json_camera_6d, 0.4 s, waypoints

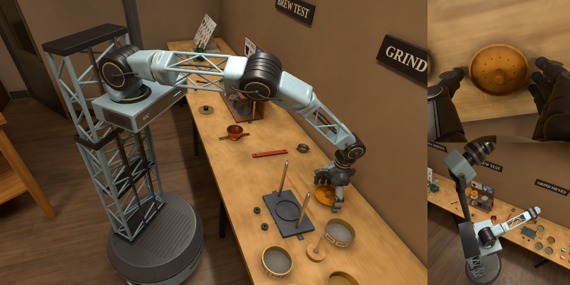R 513 227 1152, -1 77 64, -1 -64 77, 131, tips 0 -78 176, 30 75 178, 0 76 179, -30 77 179. Base. Camera 1738, 0 -77 -63
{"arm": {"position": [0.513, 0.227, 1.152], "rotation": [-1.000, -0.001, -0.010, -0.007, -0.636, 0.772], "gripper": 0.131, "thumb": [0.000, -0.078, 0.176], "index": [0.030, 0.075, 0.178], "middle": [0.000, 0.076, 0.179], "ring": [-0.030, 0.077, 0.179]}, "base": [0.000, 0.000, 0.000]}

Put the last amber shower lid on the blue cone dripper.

{"arm": {"position": [0.513, 0.232, 1.156], "rotation": [-1.000, 0.001, -0.011, -0.009, -0.635, 0.773], "gripper": 0.104, "thumb": [0.000, -0.066, 0.176], "index": [0.030, 0.058, 0.178], "middle": [0.000, 0.060, 0.178], "ring": [-0.030, 0.060, 0.179]}, "base": [0.000, 0.000, 0.001]}
